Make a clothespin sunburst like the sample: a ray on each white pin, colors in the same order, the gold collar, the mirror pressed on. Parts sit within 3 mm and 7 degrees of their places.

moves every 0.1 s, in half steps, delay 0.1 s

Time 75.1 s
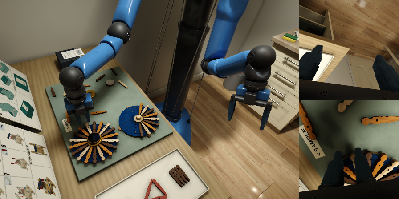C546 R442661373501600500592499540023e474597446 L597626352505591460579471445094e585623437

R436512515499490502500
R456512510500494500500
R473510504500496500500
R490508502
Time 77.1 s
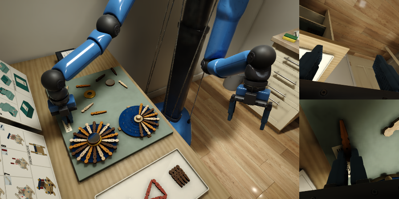C546 R426669377500600500590500544011e464589444 L597626352506591460579471445094e585623437

R500498500
R500488500
R507476498
R536468494500504500500
R568466486500508500500
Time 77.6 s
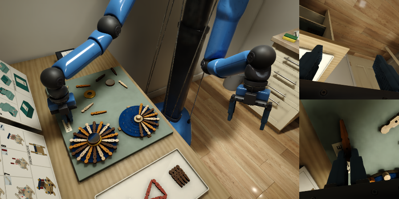C546 R427665376500600500590500543011e465591444 L596626352506591460579471445094e585623437

R588476481500514500500
R599486478501518498500
R603494479501522498500
R602498477500524500500
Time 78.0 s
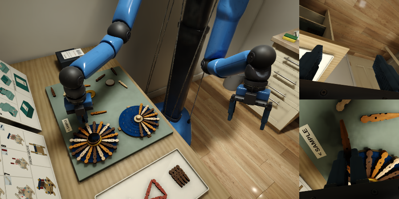C546 R447660372500600500595500533011e475597446 L597626352506591460579471445094e585623437

R602500477500524500500
R600500479500524500500
R603500479498524499500
R602500477498524499500
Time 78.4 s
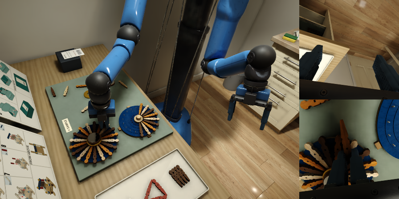C546 R470660367499600500599501514011e485599445 L597626352506591460579471445094e585623437

R597500479501524498500
R592500480501524498500
R576502483498522499500
R560504487498518499500
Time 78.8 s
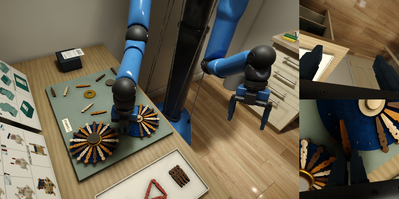C546 R491661362500600500600500496011e495597442 L597626352506591460579471445094e585623437

R540504492500514500500
R522502495500508500500
R510504498
R503504500
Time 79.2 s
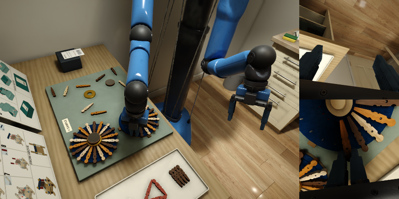C546 R499662360500600500599500487011e499596440 L597626352506591460579471445094e585623437

R500504500
hold
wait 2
R499502502
R499504502
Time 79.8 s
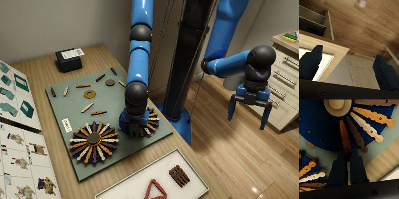C546 R499662360500600500599500487011e499595440 L597626352506591460579471445094e585623437

R500506500
R500508500
R500512500
R500514500
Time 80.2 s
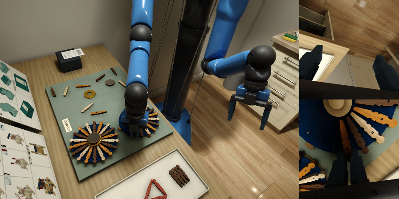C546 R499664360500600500599500487011e499595440 L597626352506591460579471445094e585623437

R500508500
hold
hold
R500500500500500500510
R500500500500500500505
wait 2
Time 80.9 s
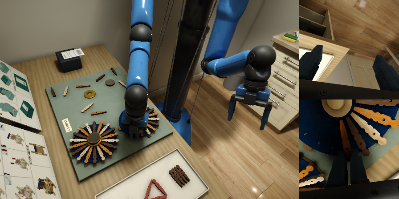C546 R499666360500600500599500487011e499595439 L597626352506591460579471445094e585623437

hold
hold
R500494500
R500480500
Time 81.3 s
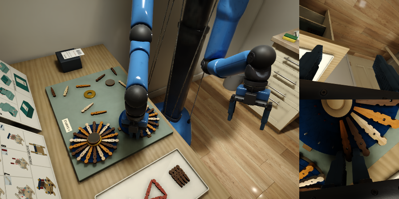C546 R499666360500600500599500487016e499595439 L597626352506591460579471445094e585623437

R484476510
R456480528
R433490543500500500507
R420496551500498500500
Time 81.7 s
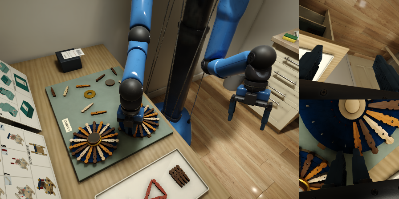C546 R492661364500600500599500487016e497598443 L597626352505591460579471445094e585623437

R414498554500496500500
R413500555500494500500
R414500554502494501500
R414500554502494501500
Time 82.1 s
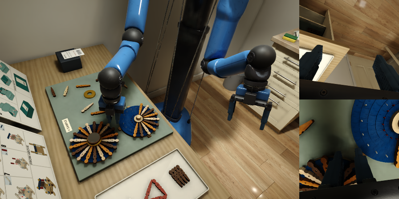C546 R473661376500600499600500491023e490606453 L596626352505591460579471445094e585623437

R414500554500494500500
R414500554500494500500
R412500554502494501500
R412500554502494501500
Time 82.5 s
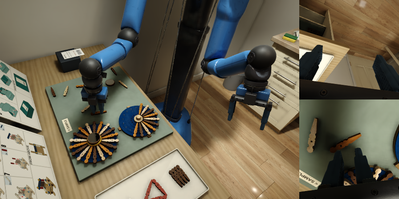C546 R454661388500600499600500495023e484610462 L597626352505591460579471445094e585623437

R413500553500494500500
R414500554500494500500
R414500554502492501500
R414500554502492501500
